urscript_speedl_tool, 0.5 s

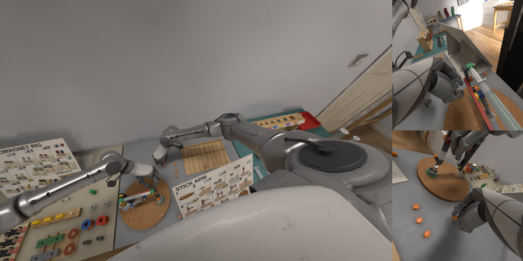R -205 792 356, 0 100 4, -73 2 -68, 6, tips 17 39 134, 26 63 136, 6 60 135, -11 46 61. L -225 695 187, 9 95 -30, -97 1 -26, 11, tips 16 -37 134, 25 -64 135, 7 -64 135, -11 -65 131. Base. Head -24 52. Camera 856, 0 79 61, 100 0 0

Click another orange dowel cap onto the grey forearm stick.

speedl(in_tool([-0.008, -0.001, -0.203, 0.51, -0.17, 0.10]), a=5) # right
rq_move(255) # right
set_thumb([0.000, 0.000, 0.000]) # right
set_index([0.000, 0.000, 0.000]) # right
set_middle([0.000, 0.000, 0.000]) # right
set_ring([0.000, 0.000, 0.000]) # right
speedl(in_tool([0.000, 0.001, 0.000, 0.00, 0.00, 0.00]), a=5) # left
rq_move(229) # left
set_thumb([0.000, 0.000, 0.000]) # left
set_index([0.000, 0.000, 0.000]) # left
set_middle([0.000, 0.000, 0.000]) # left
set_ring([0.000, 0.000, 0.000]) # left
set_base([0.000, 0.000, 0.000])
set_head([0.00, 0.00])
